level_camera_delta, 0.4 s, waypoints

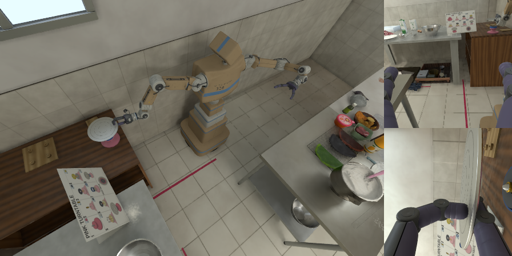R -488 1047 649, -87 -9 -48, -8 100 -5, 5, tips 0 14 120, 0 35 158. L 788 953 942, -79 7 -61, -61 5 79, 126, tips 0 75 146, 0 -74 147. Base. Camera 1235, 6 85 52, 100 -7 0

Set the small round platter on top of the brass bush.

R499530499500500501495t500510484i500469497 L500500500500500500500
